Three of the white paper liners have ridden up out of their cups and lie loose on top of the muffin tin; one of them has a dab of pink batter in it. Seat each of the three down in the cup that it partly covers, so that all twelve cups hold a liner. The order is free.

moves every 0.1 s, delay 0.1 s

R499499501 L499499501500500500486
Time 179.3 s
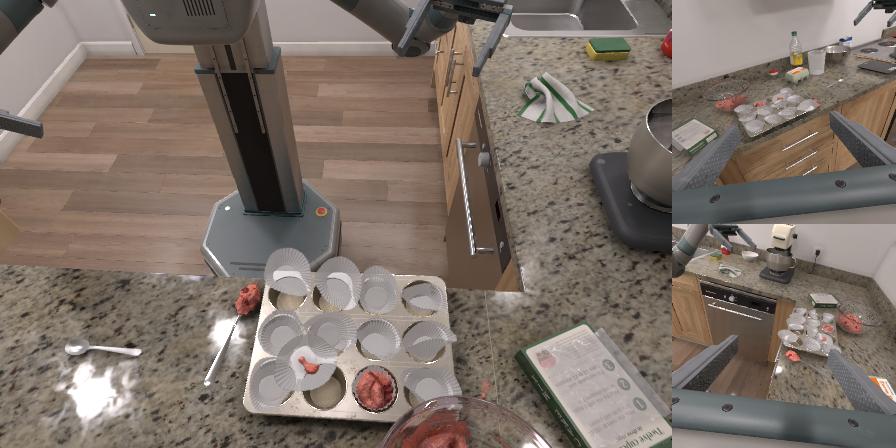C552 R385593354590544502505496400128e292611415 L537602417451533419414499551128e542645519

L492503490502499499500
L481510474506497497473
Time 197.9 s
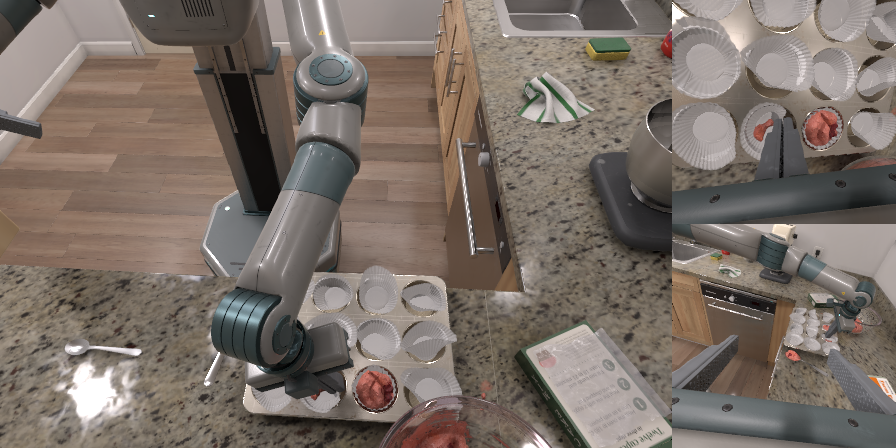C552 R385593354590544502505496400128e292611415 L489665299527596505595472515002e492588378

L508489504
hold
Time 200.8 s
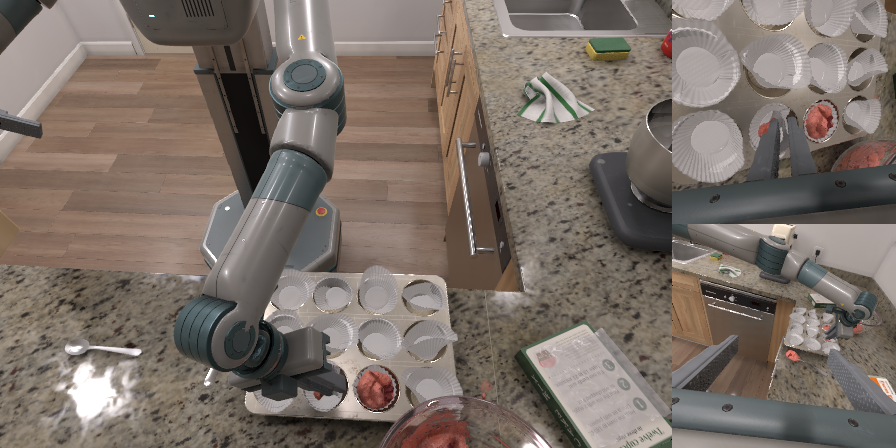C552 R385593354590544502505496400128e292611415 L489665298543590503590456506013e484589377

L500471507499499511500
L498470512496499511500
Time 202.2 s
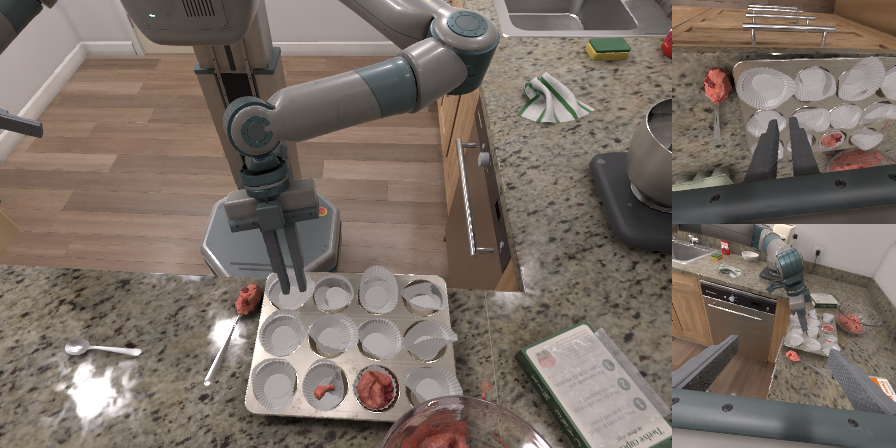C552 R385593354590544503505496400128e292611415 L472648334510589455599493509016e540588401

L486498528
hold
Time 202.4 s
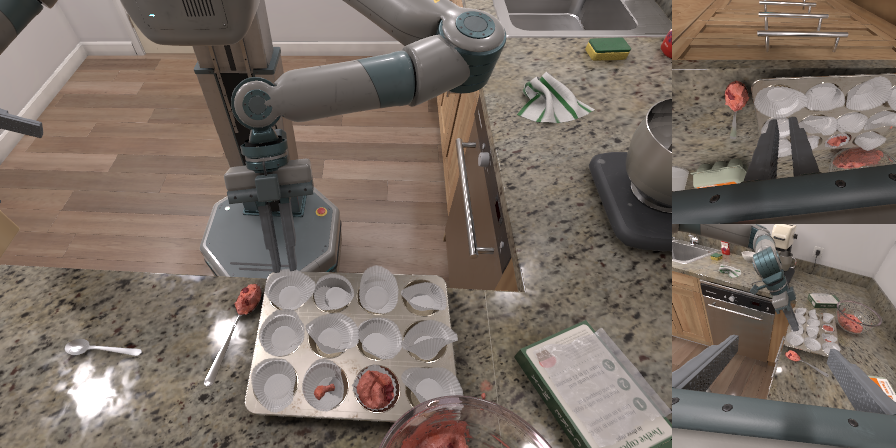C552 R385593354590544503505496400128e292611415 L468647342505584446600499508016e544590405

hold
hold
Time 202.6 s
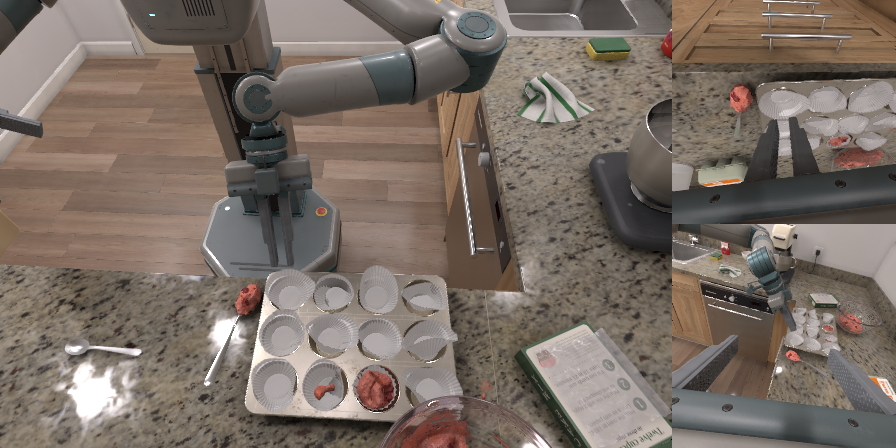C552 R385593354590544502505496400128e292611415 L467647344505584445600500508016e545591406

hold
hold
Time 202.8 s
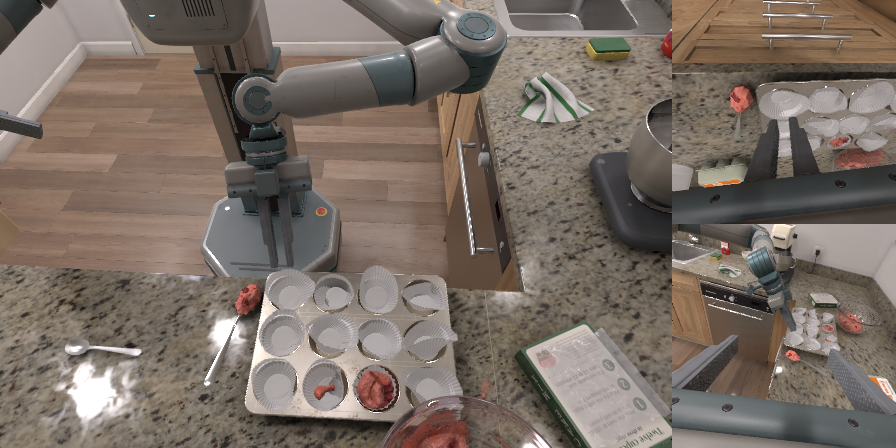C552 R385593354590544503505496400128e292611415 L467647343505584446600500508016e545591406

hold
L500499500
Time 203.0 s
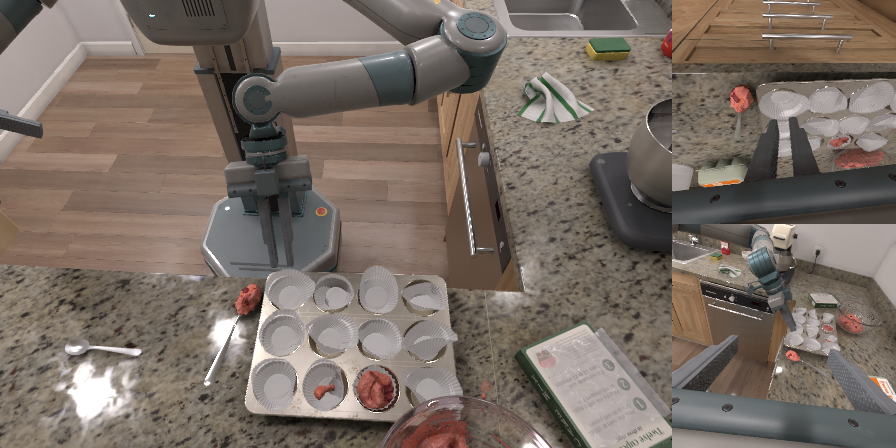C552 R385593354590544502505496400128e292611415 L467647344504584446600500508016e545591406

hold
hold
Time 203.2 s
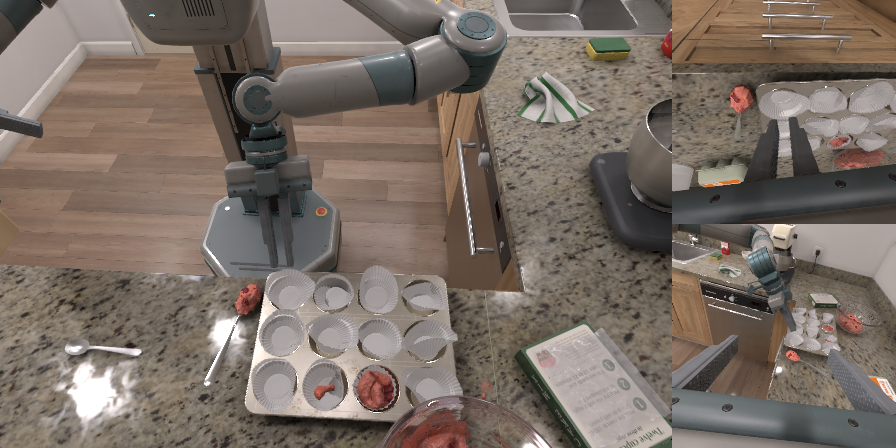C552 R385593354590544502505496400128e292611415 L467647343504584446600500508016e545591406

hold
L500501500
L501512495501500500500
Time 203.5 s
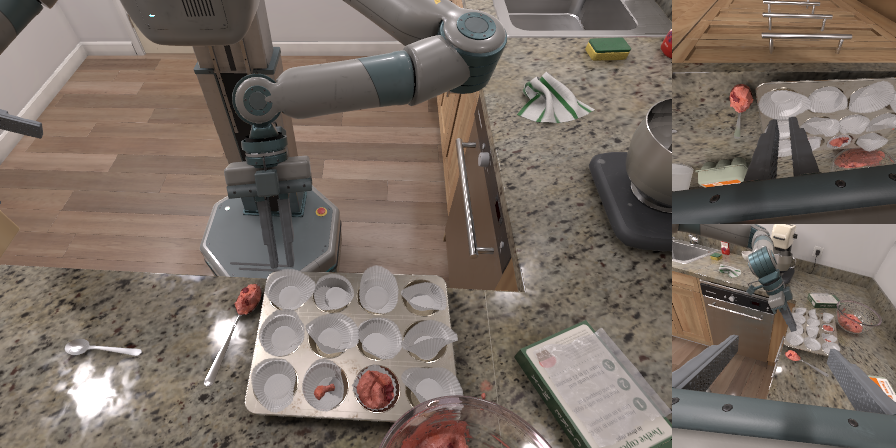C552 R385593354590544502505496400128e292611415 L467647343504584446600500508016e545591406

L503525490502500500500
L504535487503500501500
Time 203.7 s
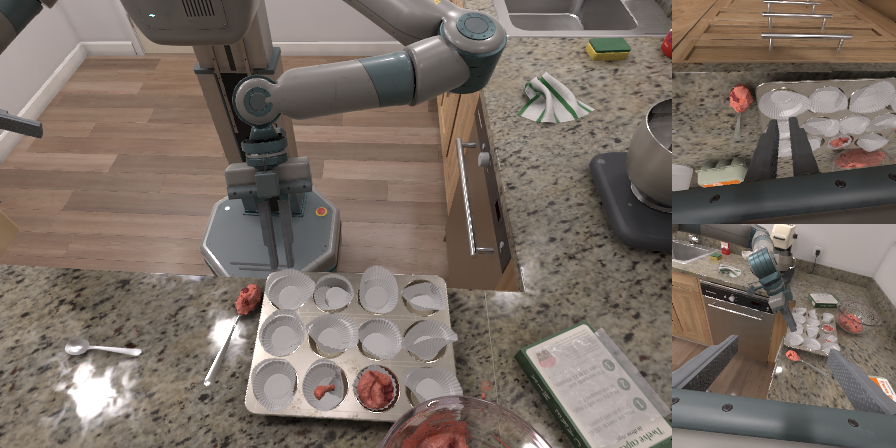C552 R385593354590544502505496400128e292611415 L467648343504584446600500508016e545591406

L505537488504500501500
L504533491506500501500
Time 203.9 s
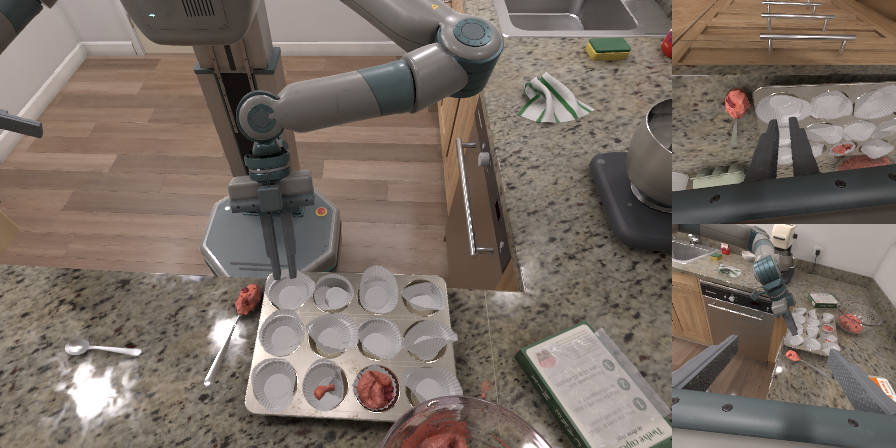C552 R385593354590544502505496400128e292611415 L468655340504585448600500508016e544594406

L502529495507500500500
L499523498505500500500
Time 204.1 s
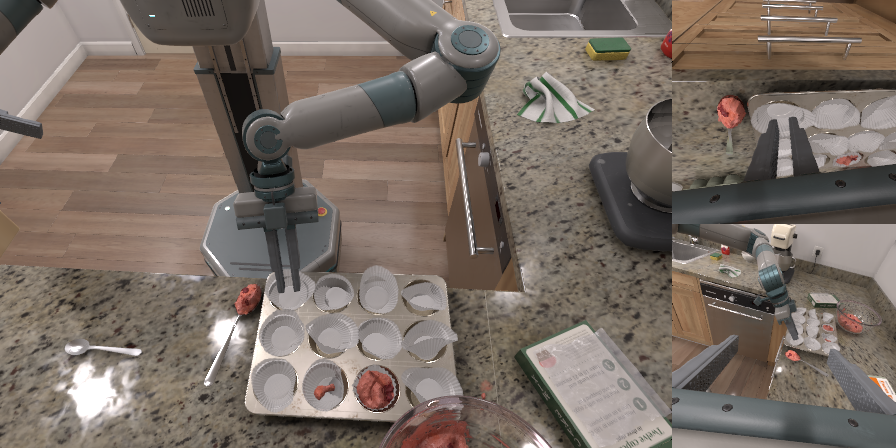C552 R385593354590544502505496400128e292611415 L469661338504587451600500508016e544596406

L496520500
L495513500
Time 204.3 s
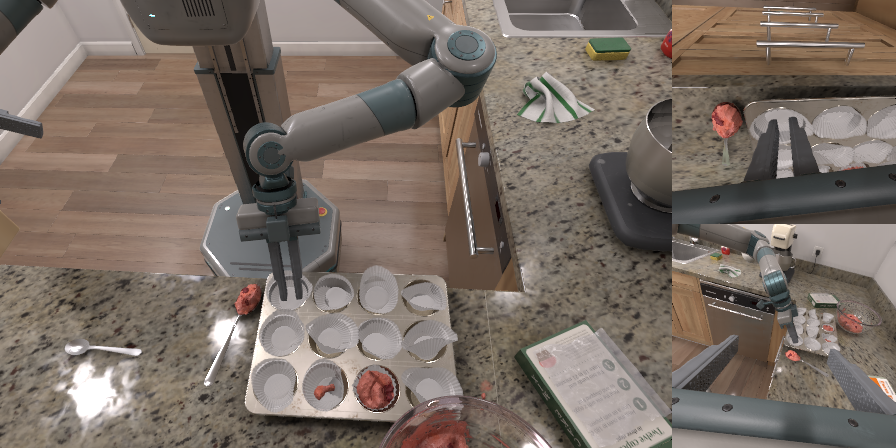C552 R385593354590544502505496400128e292611415 L469667337504589455600500508016e542598405

L495507500
hold
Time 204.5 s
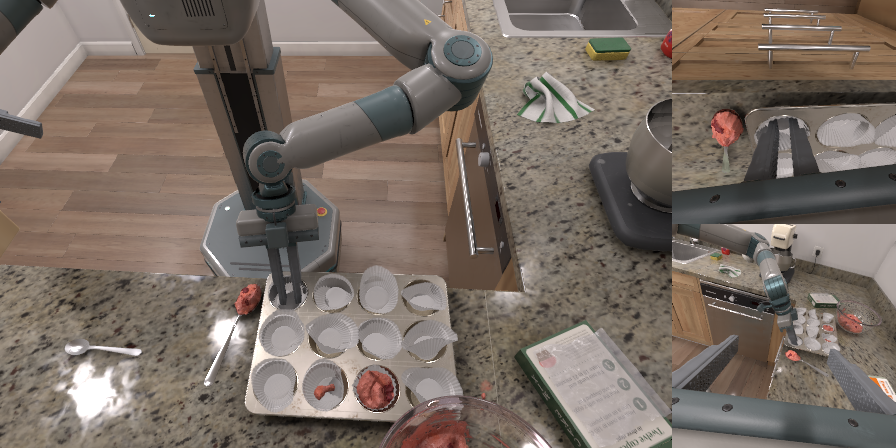C552 R385593354590544502505496400128e292611415 L468669337504589455600500508016e541599405

L498498502
L499483506
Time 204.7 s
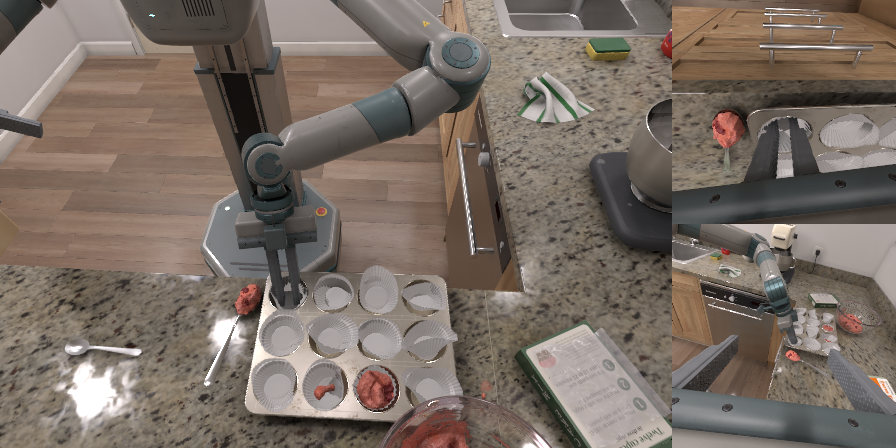C552 R385593354590544502505496400128e292611415 L467669337504589454600500508016e541600405

L500465510
L500450514
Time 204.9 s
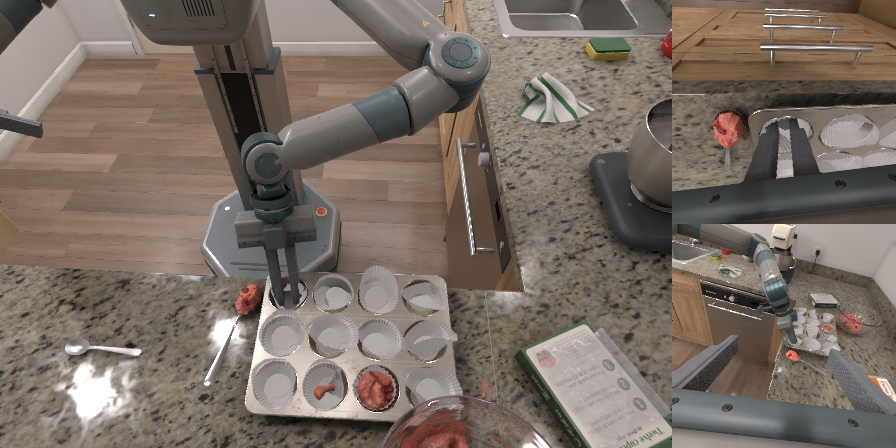C552 R385593354590544502505496400128e292611415 L467667338504589455600500508016e542597405

L501447516500500500530
L500450517499500500500
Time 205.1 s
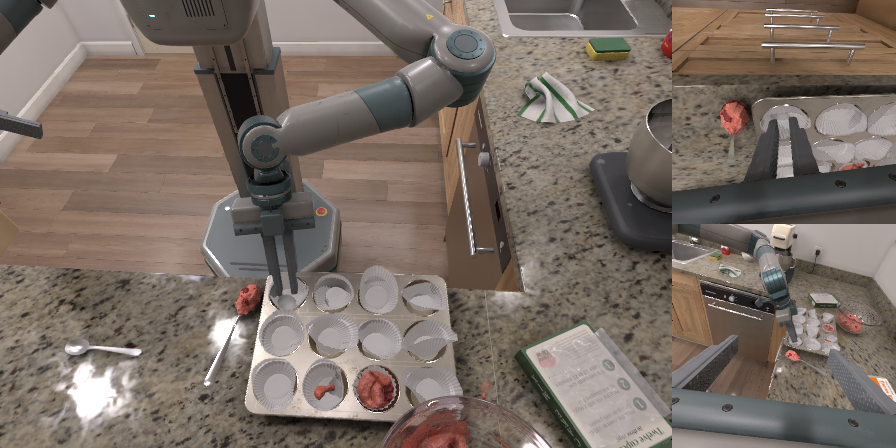C552 R385593354590544503505496400128e292611415 L467658340504589454600500508017e543593405

L499452517497500500540
L498452518495500500532
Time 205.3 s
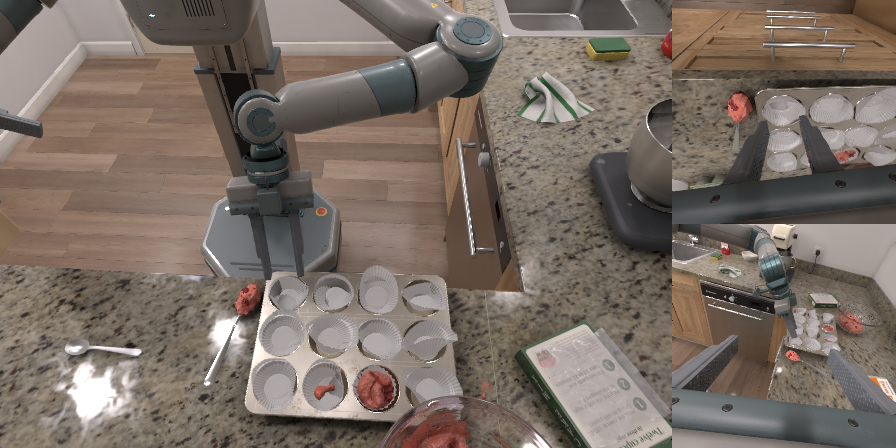C552 R385593354590544503505496400128e292611415 L467651342503589454600500507046e544591405

L498450520495500499540
L498448521494500499500
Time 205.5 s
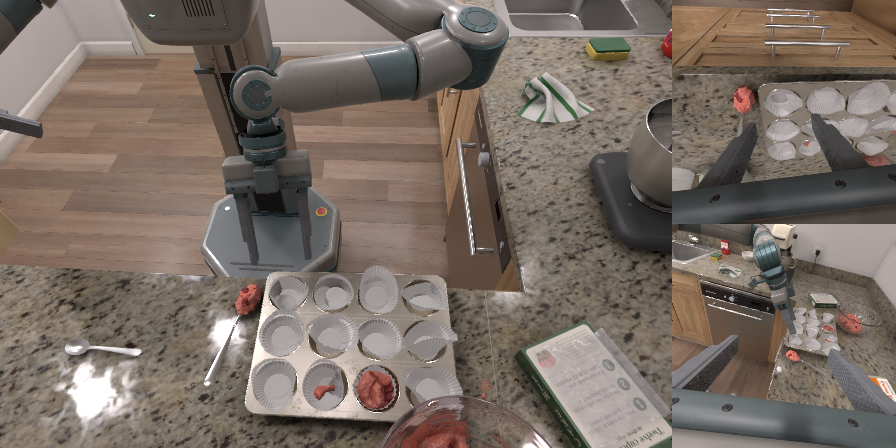C552 R385593354590544502505496400128e292611415 L467643345503587452600500507078e545588405

L498451520495500499500e500477497
L499466514e500483498
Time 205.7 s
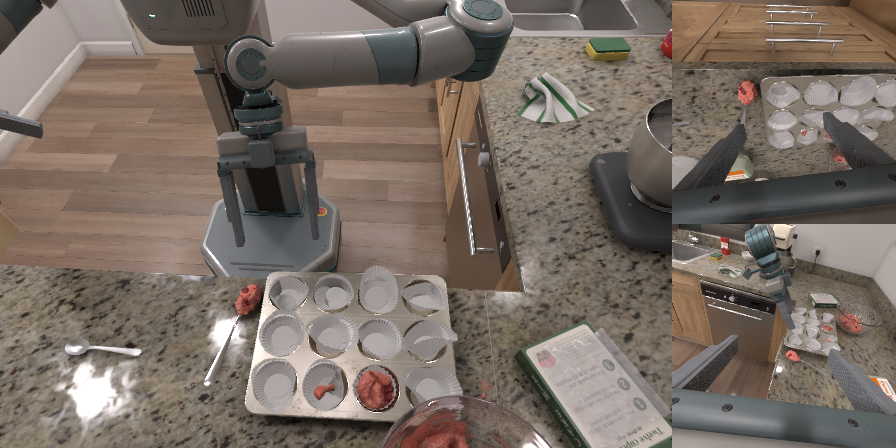C552 R385593354590544503505496400128e292611415 L467631350504585448600500507110e546582405

L500483507e499489498
hold
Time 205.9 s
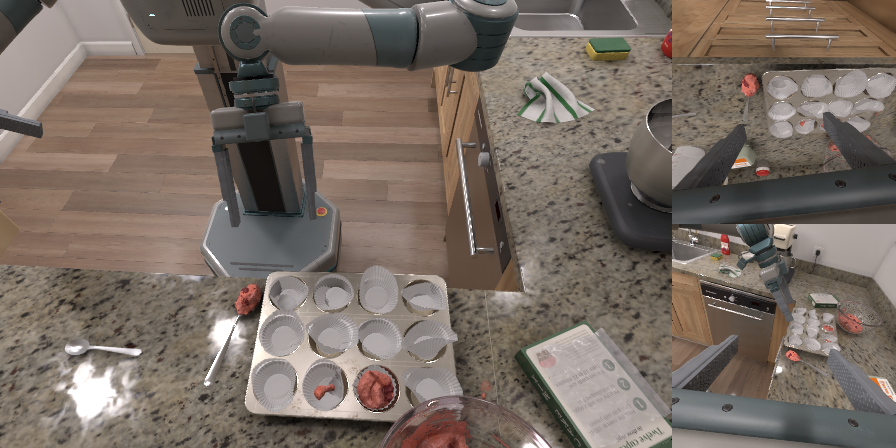C552 R385593354590544503505496400128e292611415 L467625352504584446600500507110e546580405

L500499501
hold
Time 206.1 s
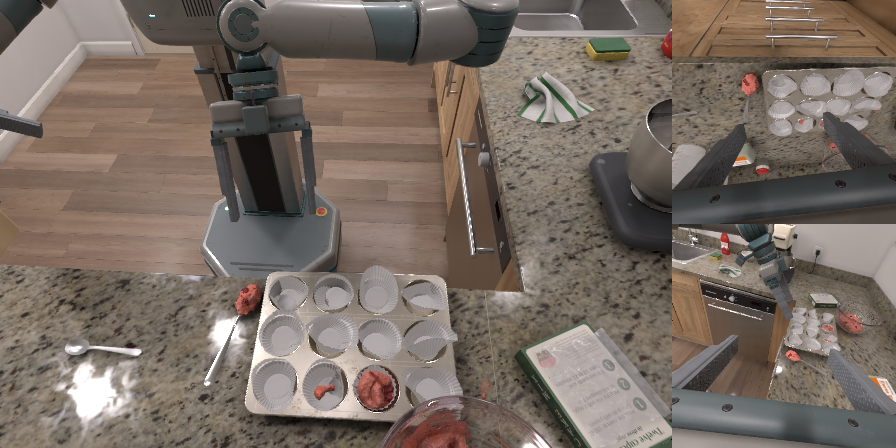C552 R385593354590544502505496400128e292611415 L467625352504584446600500508110e546579405

hold
hold
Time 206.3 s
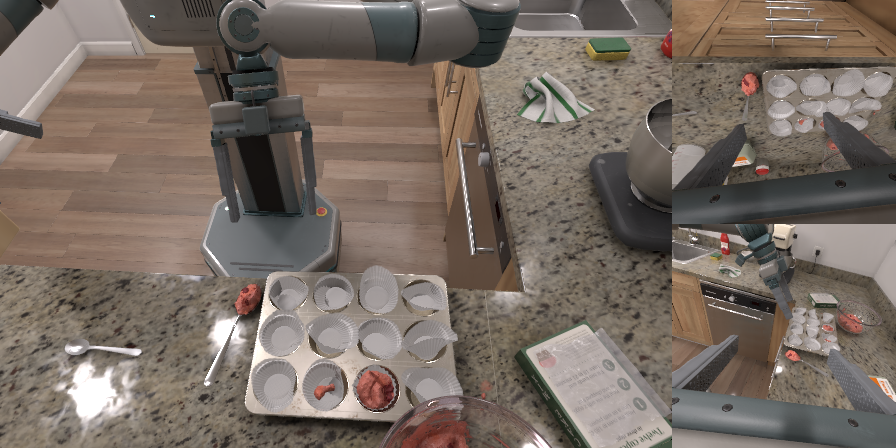C552 R385593354590544503505496400128e292611415 L467625352504584446600500508110e546579405

hold
hold
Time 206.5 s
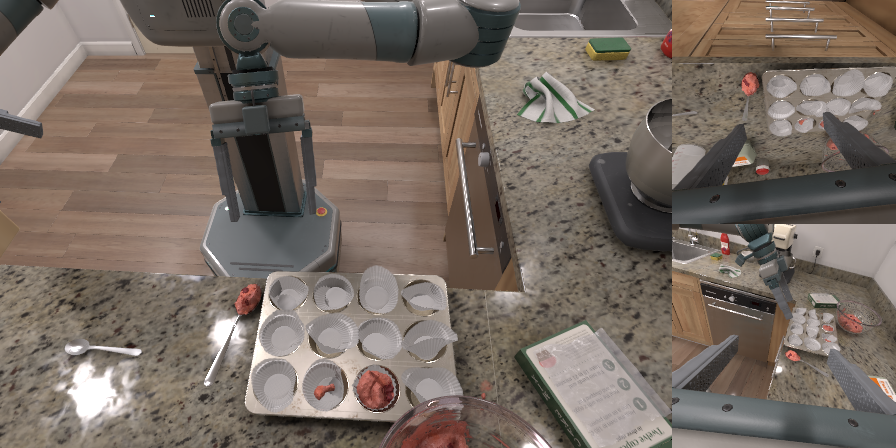C552 R385593354590544503505496400128e292611415 L467625352504584446600500508110e546579405

hold
hold
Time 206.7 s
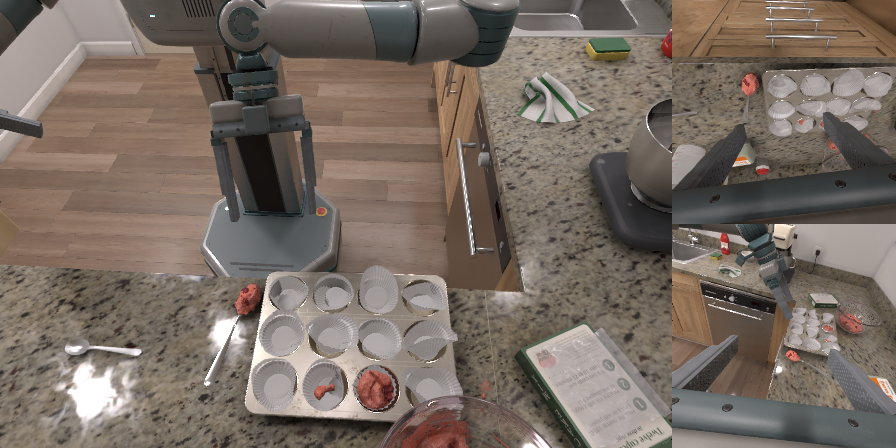C552 R385593354590544502505496400128e292611415 L467625352504584446600500508110e546579405

hold
hold
